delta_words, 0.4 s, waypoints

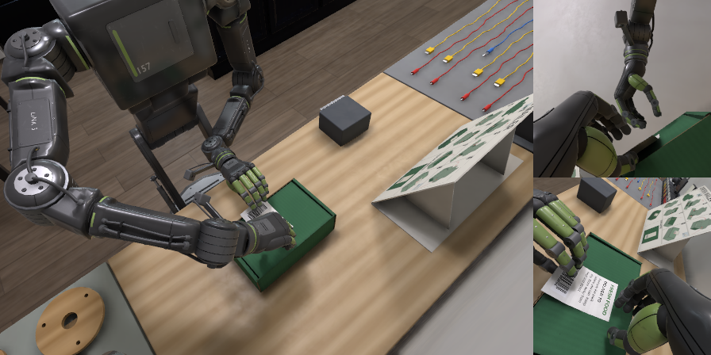R -66 686 320, -5 100 8, 82 0 57, 28, tips 15 25 125, 21 67 126, 4 68 126, -12 68 122, -27 69 109. L -104 694 421, 53 47 -71, -23 88 40, 23, tips 15 -22 124, 21 -60 126, 4 -60 125, -13 -60 122, -27 -61 109. Base. Camera 807, -8 81 58, 99 10 0

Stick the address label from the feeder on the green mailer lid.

R left 48 up 8 near 51 tipaway 0 close 3t500501500i500500499m500499500r500500500l500501501 L left 1 down 3 near 1 tipaway 0 close 5t500503500i500509500m500507500r500508500l500509500 B500500500
